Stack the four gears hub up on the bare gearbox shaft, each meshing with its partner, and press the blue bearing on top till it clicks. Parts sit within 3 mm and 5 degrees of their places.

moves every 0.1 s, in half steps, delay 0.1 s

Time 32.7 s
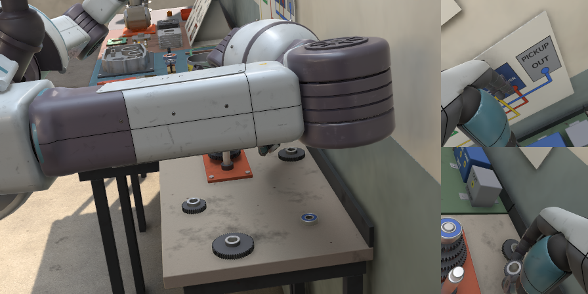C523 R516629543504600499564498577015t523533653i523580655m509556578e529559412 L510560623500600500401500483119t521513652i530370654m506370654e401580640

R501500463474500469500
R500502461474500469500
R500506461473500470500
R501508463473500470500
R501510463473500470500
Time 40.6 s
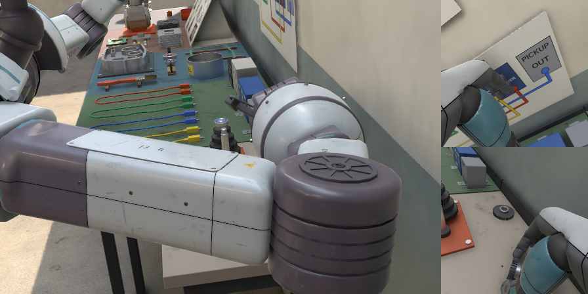C523 R520638515476595519563500578025t522526653i522589655m508555593e519577369 L510560623500600500401500483119t521513652i530370654m506370654e400580640

Rt500505500i501494500
Rt500505500i500495500
Rt500504500i500495500
Rt499504500i500495500
Rt499500500i500499500
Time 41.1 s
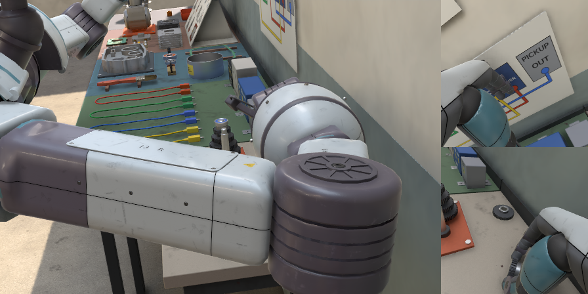C523 R520638515476595519563500578016t522532653i523583655m508554593e519577369 L510560623500600500401500483119t521513652i530370654m506370654e400580640

Rt500504499i500496499m501500499
Rt501508498i501492498m501499496
Rt501511497i501490497
Rm500500496
Rt501511498i502489498m500500496
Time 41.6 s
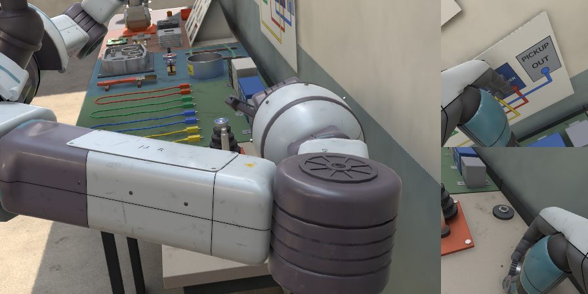C523 R520638515476595519563500578013t522534653i523581655m509554589e519577369 L510560623500600500401500483119t521513652i530370654m506370654e400580640

Rm500500496
Rm500500496
Ri501489497m500500496
hold
R501498502498500497500m500500496
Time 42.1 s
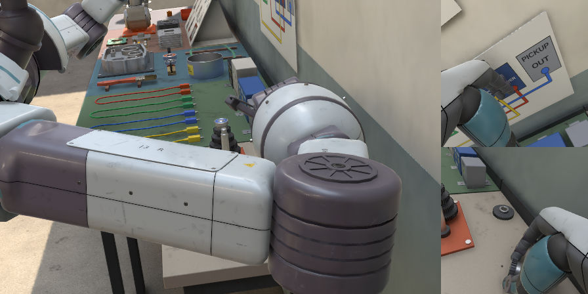C523 R520638515476595519563500578013t521534653i523581655m509554583e519577369 L510560623500600500401500483119t521513652i530370654m506370654e400580640

R499494503492500488500
R495490503485500481500
R493490504479500476500m500502498
R494494506477500472500
R494496506475500471500
